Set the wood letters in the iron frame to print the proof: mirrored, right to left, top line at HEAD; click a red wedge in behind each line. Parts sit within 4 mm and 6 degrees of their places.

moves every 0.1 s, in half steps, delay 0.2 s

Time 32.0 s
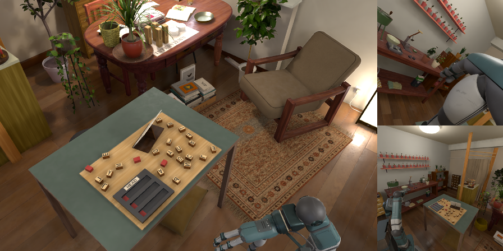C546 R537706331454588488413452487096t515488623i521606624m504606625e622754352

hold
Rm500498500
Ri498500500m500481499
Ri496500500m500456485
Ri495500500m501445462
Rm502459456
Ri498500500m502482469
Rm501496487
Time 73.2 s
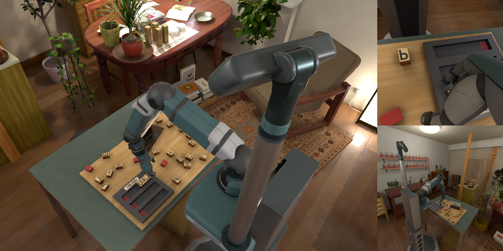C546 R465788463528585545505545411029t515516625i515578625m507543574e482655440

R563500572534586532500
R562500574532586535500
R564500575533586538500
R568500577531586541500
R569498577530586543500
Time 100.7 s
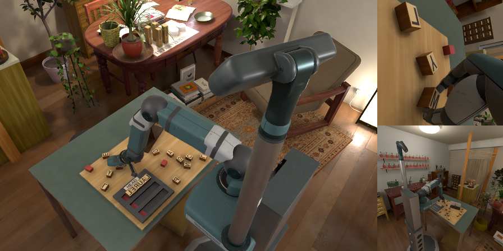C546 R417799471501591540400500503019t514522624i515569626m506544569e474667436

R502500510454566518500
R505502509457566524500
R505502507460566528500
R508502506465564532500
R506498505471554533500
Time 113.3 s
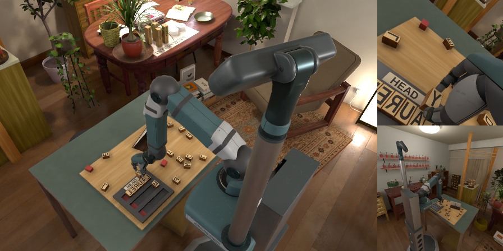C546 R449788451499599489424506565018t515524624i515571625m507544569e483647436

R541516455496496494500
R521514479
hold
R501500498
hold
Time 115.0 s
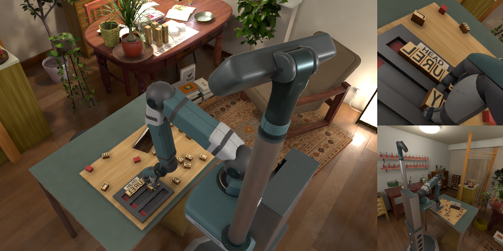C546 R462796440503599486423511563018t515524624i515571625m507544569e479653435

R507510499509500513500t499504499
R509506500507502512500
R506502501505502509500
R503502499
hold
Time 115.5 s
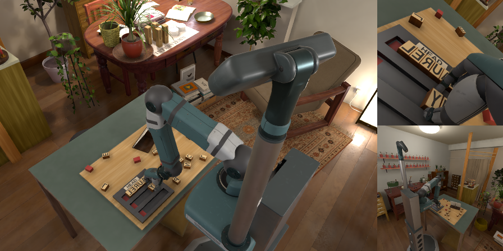C546 R463797440494599491423501564018t514524624i515570625m507544569e478658437

hold
Rt501503500
R500500500501498498500t500501500i500499500
Rt500499500i500501500
R500494500t500497500i500503500
R504472506500502500500t500497500i500503500
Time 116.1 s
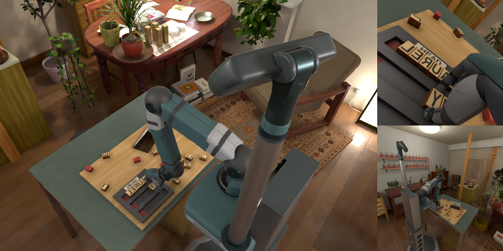C546 R463798440493599492423499564018t514524624i515570625m507544569e478659437

R510450516500506500500t500500499i500499500
R527452546500514496500t501501500i500499500m500500503
R547470578499522493500t501501500m500500504
R559486599498528490500m500500504
R566496609496530489500
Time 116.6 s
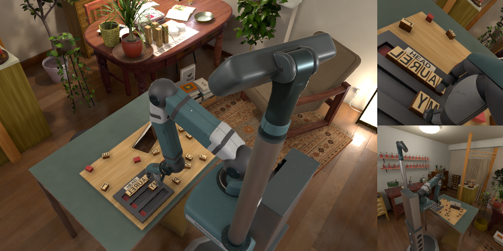C546 R466790444494600493426500567021t514522624i515572625m506544569e483650439

R566498613496530489500m500500502
R567498616496528489500
R559500621496524489500
R549500625495520491500
R534500629494516490500
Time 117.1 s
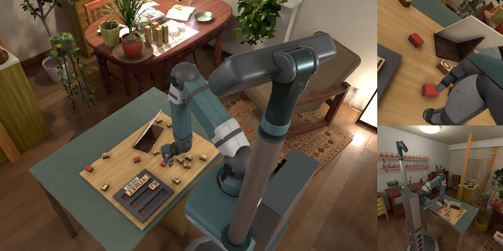C546 R482788472501599490446509584020t515522624i515572625m507543574e501645454

R519500631494510490500
R500498631493506492500
R487498629495502493500
R477500627495498493500
R473500627495496493500
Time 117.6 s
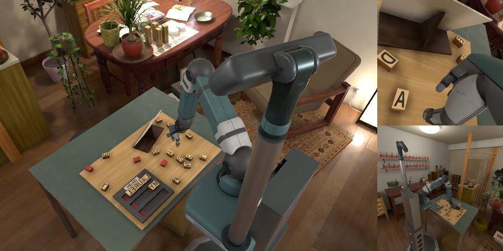C546 R488788505507598483458519589020t515522624i515572625m507543574e513648463

R470500628494498495500
R471502621494498495500
R474510596495496496500
R482518565
R492514531
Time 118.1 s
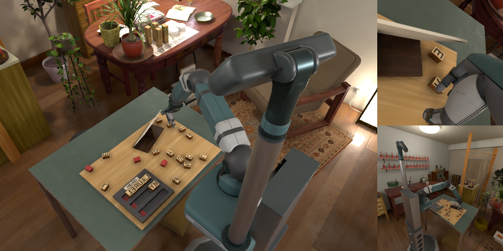C546 R481788538514596476458528587020t515522624i515572625m507543574e514667471

R497504510502500501500
hold
hold
R499516502
R499534502t500504500i500495500
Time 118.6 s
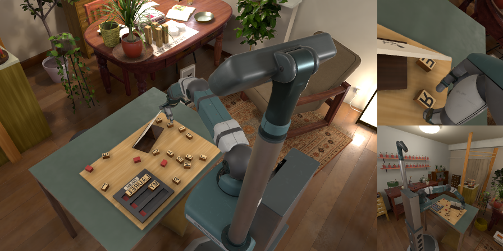C546 R479791547515596475457529586020t515522624i515572625m507543574e513677473

R499542502
R499534502t500504500i500494500
R500520500t500503500i500494500
R500508500t500503500i500494500
Rt500503500i500494500
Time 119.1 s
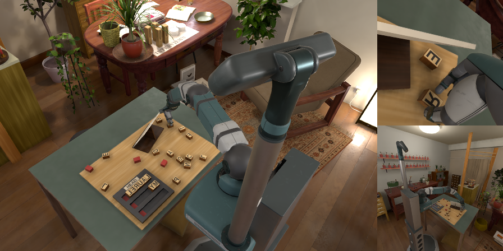C546 R479798547515596475457529586014t515526624i515567626m507543574e513685473

Rt500501500i500497499
Rt501503499i501496498m500500498
Rm500500497
R500496500t501506499i501495499m500500497
R501474498t500506499m500500497
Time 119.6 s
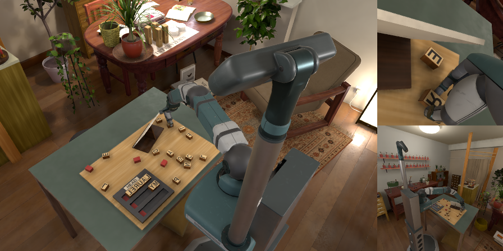C546 R478799547515596475457529586012t515527624i515563625m507544574e513686473

R503450493498498499500
R515446469498490495500t500502500m500500498
R528458440495480491500i500499500m500500498
R531478435496478489500t500501501i500499501m499500505
R518492462498486495500t500502501
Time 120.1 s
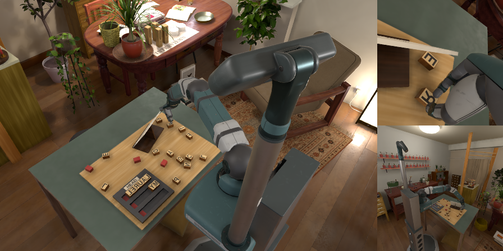C546 R480791545517595476455530584004t515532623i516558624m507544569e513675473

Rt500504501i500498501
Rt500505500i500496500
R500500500500500500500t499506500i500495500
R497500507501504503500t499493500i499506500
R485502531499516506500t500485500i499519500
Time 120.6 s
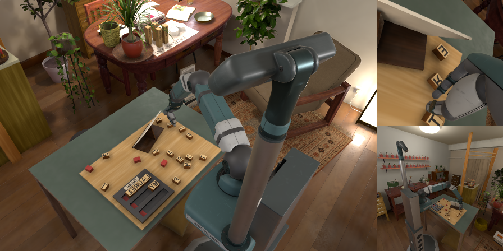C546 R484788536524594476448533579000t516535625i516556626m506544574e514666471

R478508551500526509500
R478518551500526509500i499511500
R485524535501520507500
R492516516
R497504505
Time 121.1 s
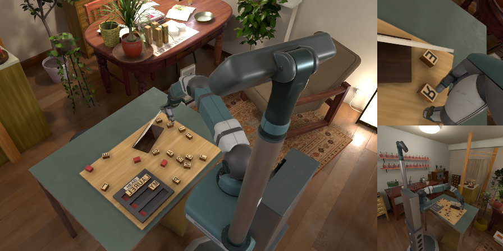C546 R480790545515595473459531586020t515523625i515572626m506544575e514674473

hold
hold
R500516500
R500530500t500506500i500493500
R500536500
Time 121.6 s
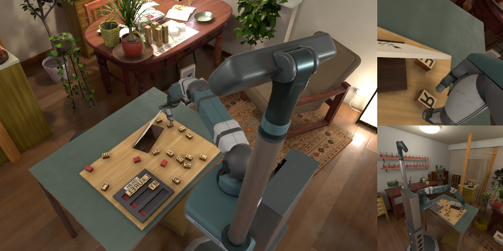C546 R479792547512596473462529588021t515522625i515572626m506544574e514678473

R500530500t500506500i500492500
R500520500t500505500i501492500
Rt500505500i501493500
Rt500504499i500495499m500500499
Ri500495498m501500497
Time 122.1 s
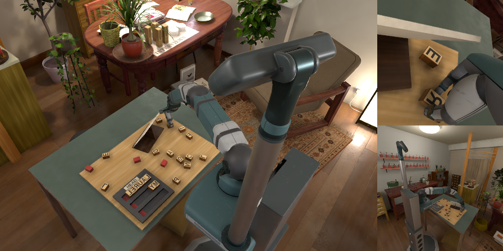C546 R479799547512596473462529588011t515527625i515564627m506544574e514685473

Rt500505498
Ri501496498m500500497
R501496498m500500497
R501474498500502500500
R502450496499506502500
R511446477490528506500
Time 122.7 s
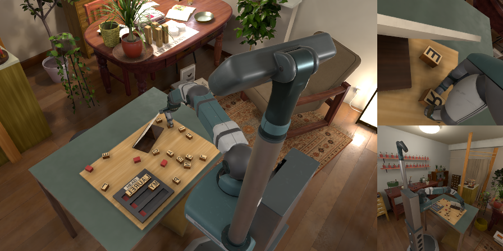C546 R479799547512596473462529588011t515528624i515563625m506544570e514685473

R520456454481556511500
R528476436475576515500
R532492424473588514500
R532502418472592511500
R532502415473594509500
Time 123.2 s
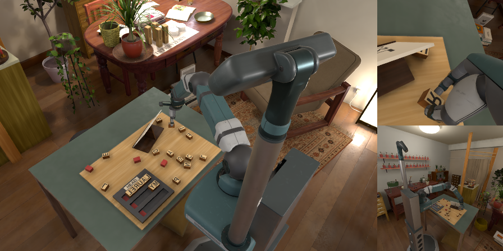C546 R483788536489591460500540592010t515528624i516563625m507544569e515668472

R532502414475594506500
R532504414477592502500
R527508420479584499500
R521516433481570498500
R513528453488546497500
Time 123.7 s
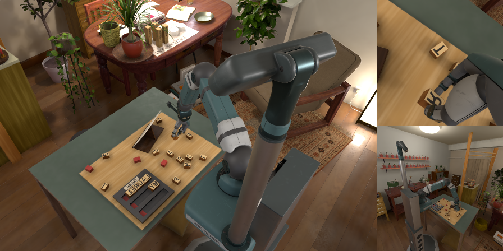C546 R490788513450581469562558552010t515528624i516563625m507544569e517655468

R508538475495524497500
R503542490496510498500t501504499m500500499
R501538498
R500524500
hold
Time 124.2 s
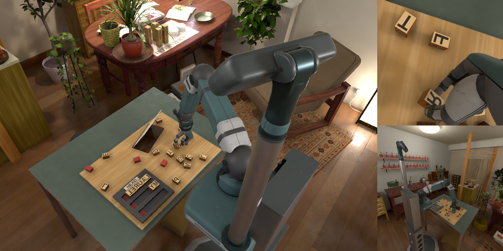C546 R492797505443580479576560526010t515528624i516563625m507544569e516657469

hold
Rt501503500i500498500
R500500500500498500500t500501500i500499500
R500498500t500499500i500501500
Rt500497500i500503500
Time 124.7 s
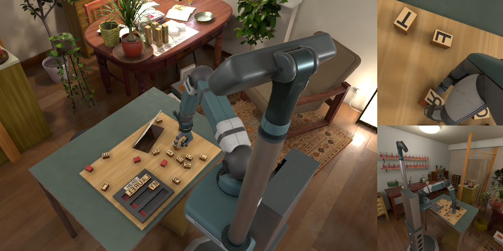C546 R492799505443580479575560526011t516527624i516563625m507544568e516660470

R500496500t500495500i500505500
R500492500
R500474500t500499500i500504500m500500502
R500458500i500503500
R500456500m500500502
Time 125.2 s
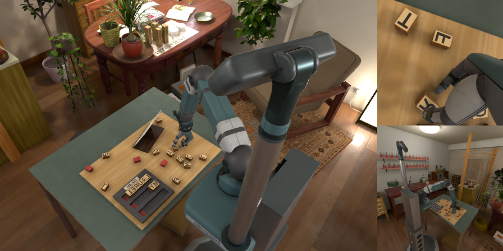C546 R492797505444580479575560527018t515523624i516568626m507544568e516659469

R500462500m500500502
R500476500m500500502
R500492500500500500500m500500502
Rm500500502
hold
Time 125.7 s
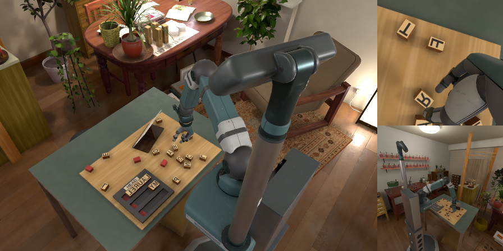C546 R492788505444580479575560527018t515523624i516570626m507544572e517651466

R500500500502496501500t500494500i500506500m500500502
R498500499512474503500t500493500i500507500
R496500500523448507500
R495498502535424506500
R493496501542408500500
R489496499547404494500
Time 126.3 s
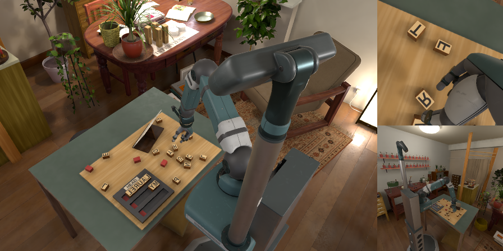C546 R492788505446580475567559546027t515518624i516576626m507544575e517650466

R487498496553404487500
R487500494555406482500
R488502492553412477500
R491514491543432479500
R492524494532454484500
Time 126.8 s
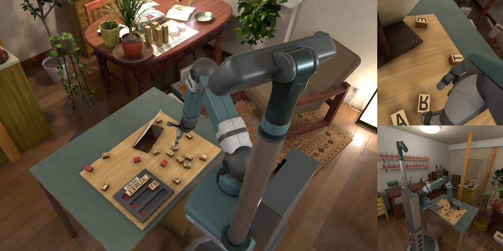C546 R491788505476595479502522597029t515517624i516577626m507544575e516648465

R495518497517478493500
R496508498505492498500
R499502497
R501500498500500500500
R500502500
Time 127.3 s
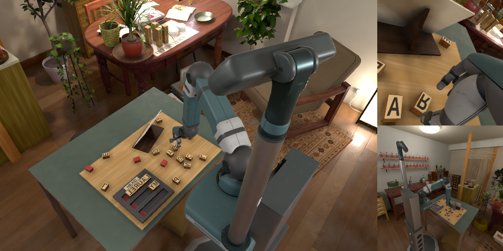C546 R490792504493600497467500595029t515517624i516577626m507544575e513653466

R496514500
R492526498500498500500t500506500i500495500
R490528497
R491526496500498500500i500495500
R495516497t500504500i500495500
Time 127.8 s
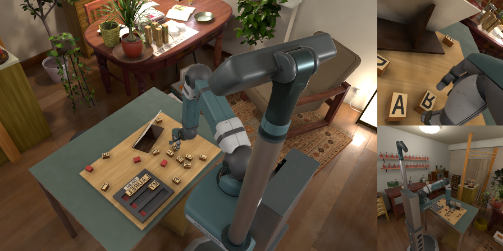C546 R489796504493600497466500594025t515519624i516575626m507544575e512656466

Rt500504500i500495500
Ri500494500
Rt500502499i500497499m500500499
Rt500503499i500496499m500500497
hold
R502500501501504503500t500506499i500495499m500500497
R504502500497528521500m500500497
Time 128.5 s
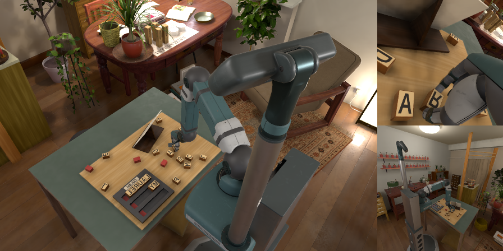C546 R488799503493600497466500594019t515523624i515569626m507544573e511659467

R507504499492554540500
R510504498493562552500
R510500498497554547500
R503472499499516515500
R495446497500476478500
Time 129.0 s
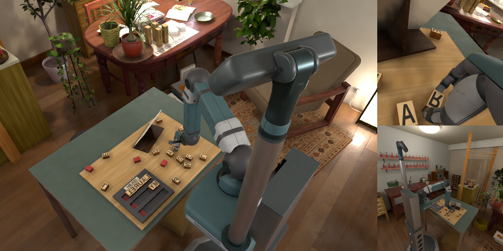C546 R488799503468595500497499600018t515523624i515569625m507544569e512662469

R482444482498442453500
R471460464496424443500
R462480449494412442500
R459492438494408444500
R459500434492404447500
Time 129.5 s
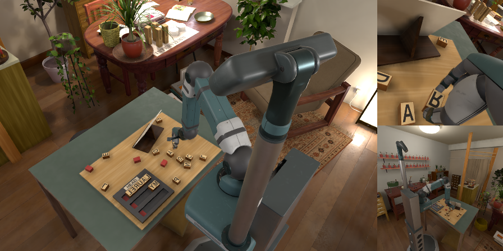C546 R486789499487599493473503596018t515523624i515569625m507544569e511650463

R459502432490402451500
R460502430490400455500
R463502429489400462500
R464502427489400464500
R466504428487398467500
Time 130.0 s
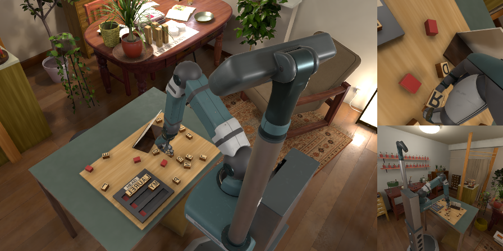C546 R478788483539592500416536541018t515523624i515569625m507544569e500645453

R470504428484398468500
R474502430482398472500
R475500431481398475500
R476500433478398476500
R479500437473398478500
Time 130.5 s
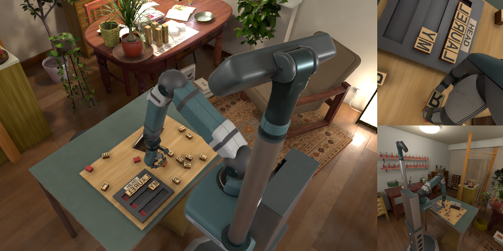C546 R471788465549580534433560456018t515523624i515569625m507544569e488647442

R481500438470398479500
R480498440467400482500
R479498441462400482500
R478498443458402482500
R479502446457410484500
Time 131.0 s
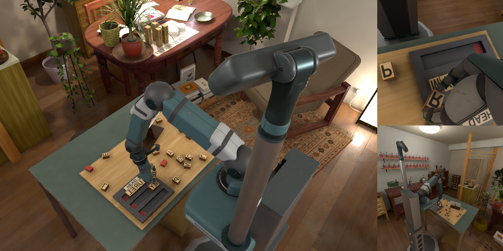C546 R464788448522584549512548413018t515523624i515569625m507544569e478650431

R483510456461428488500
R485516471471450491500
R492512485485474495500
hold
hold
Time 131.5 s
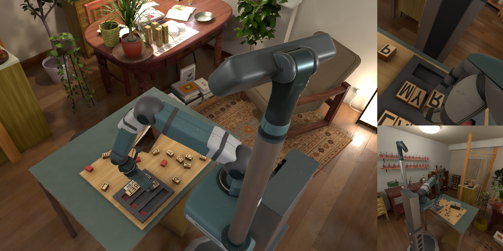C546 R458790434505596526575514435018t515523624i515569625m507544569e471658422

R501500503
hold
hold
R505508504
R508516506498502499500
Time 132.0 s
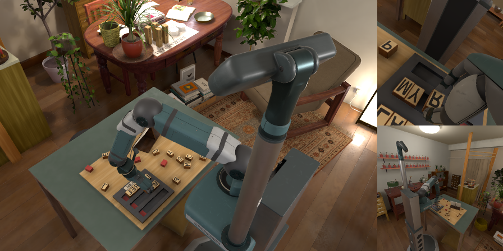C546 R458791434504597524577512438018t515523624i515569625m507544569e470659422

R506518505
R503516504
R502512501
R502508501t499505499m500500499
R503506499
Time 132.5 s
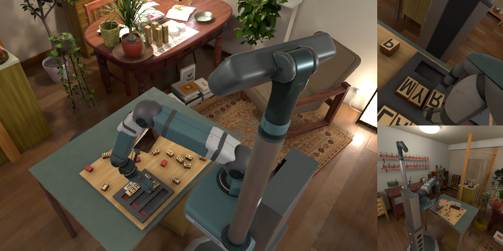C546 R459794435505597524577511437018t515523624i515569625m507544569e470662423

R504504497
R503506499499500493500
R499510502495502487500
R497510507494502484500
R497508507493502486500
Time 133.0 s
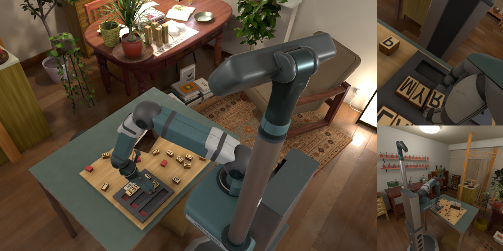C546 R459796434507597523577510437018t514523624i515569625m507544568e469664424

R498502504495500491500
R497500501
hold
hold
Rt501504500i501496500
